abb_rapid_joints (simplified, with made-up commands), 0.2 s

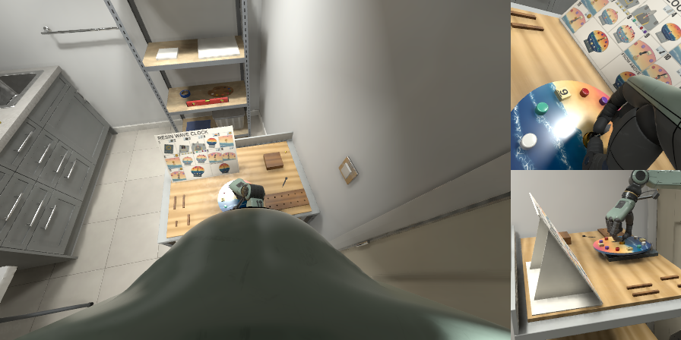R joints 2 -8 102 24 -65 -43, 494 78 67, 0 0 -100, 81 59 0, 1, tips 22 41 128, 24 68 130, 8 54 76, -13 52 68. Torso joints 822. Base. Camera 99 -3 968, 53 -2 -85, -4 -100 0
MoveAbsJ [2.0,-7.8,102.1,24.3,-65.5,-42.8], v10, fine, tool0;
g_MoveTo 1.4;
Set_thumb [22.2,40.7,128.5];
Set_index [24.5,68.4,130.2];
Set_middle [8.2,54.1,75.6];
Set_ring [-13.3,51.9,67.7];
Set_torso [822.1];
Set_base [0.0,0.0,0.0];

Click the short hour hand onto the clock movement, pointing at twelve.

MoveAbsJ [2.0,-8.0,103.1,24.2,-66.2,-42.6], v20, fine, tool0;
g_MoveTo 0.2;
Set_thumb [23.3,48.0,125.0];
Set_index [25.6,62.4,127.4];
Set_middle [8.2,53.8,75.8];
Set_ring [-13.3,52.0,67.8];
Set_base [-0.1,0.0,0.0];
